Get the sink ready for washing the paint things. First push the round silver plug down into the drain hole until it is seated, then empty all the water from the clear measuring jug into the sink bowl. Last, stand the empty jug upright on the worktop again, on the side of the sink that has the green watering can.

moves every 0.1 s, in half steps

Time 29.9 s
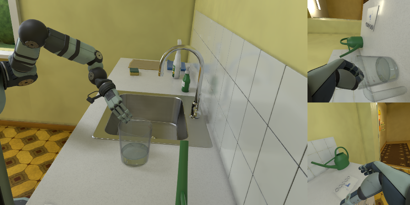C525 R382569380585549517518502402081t513490603i518589604m503590605r489590602e277540374 L481612450565576494484521596000t516456599i517446604m504450605r490452600e403541458

hold
L498502500t496486491i501508498m500518488r500501500
hold
Lt497491495i501505499m500511494
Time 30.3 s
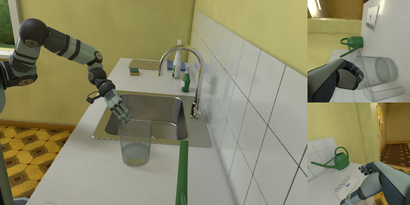C525 R382569379585549517518503402081t513490603i518589604m503590605r489590602e277540374 L481612450565576494484522596000t516456599i517445605m504451605r490452600e403541459

L496500502t500499499i500501499m500502499r500499500
L496498502t500501500i500500499m500499500
Li500499500r500498500
L498496502t499501500m501499500r500498500
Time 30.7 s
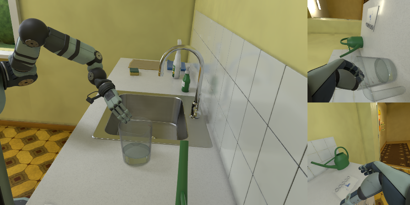C525 R382569379585549517518503402081t513490603i518589604m503590605r489590602e277540374 L481612450565576494484521596000t517457599i516443604m504449605r490451600e403541459

L498494502500502500500t499502500i500499500r500498500
L496492500t499505501i500497500m501496500r500496500
L496484502500500500500t497518504i500492500m500492500r500491501
L496478502t497523505i501487500m499491500r500489501
